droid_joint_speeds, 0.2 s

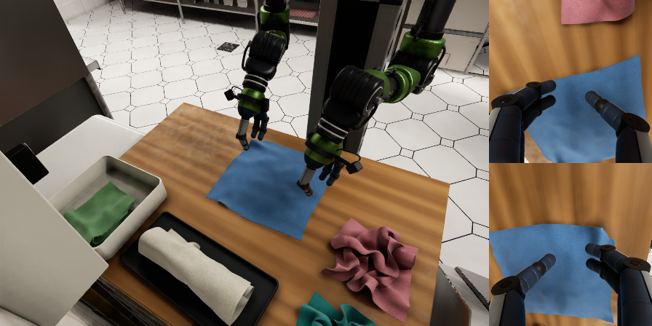R joints -22 -12 125 -18 -70 -156, 450 -113 64, 13 0 -99, -99 4 -13, 40, tips 0 -29 146, 12 28 146, -12 28 146. L joints -14 3 112 6 -76 171, 516 101 59, -1 0 -100, 92 -39 -1, 39, tips 0 29 146, 12 -28 147, -12 -28 147. Torso joints 686. Base. Camera 961 200 600, -57 -39 -72, -49 87 -7

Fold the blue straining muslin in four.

[0.26, 0.44, -0.41, 0.27, -0.28, -0.31, 0.68, 0.000, 0.000, 0.000, 0.000, 0.000, 0.000, 0.000, 0.000, 0.000, 0.00, 0.00, 0.00, 0.00, 0.00, 0.00, 0.69, 0.000, 0.000, 0.000, 0.000, 0.000, 0.000, 0.000, 0.000, 0.000, 0.000, 0.000, 0.000, 0.00]
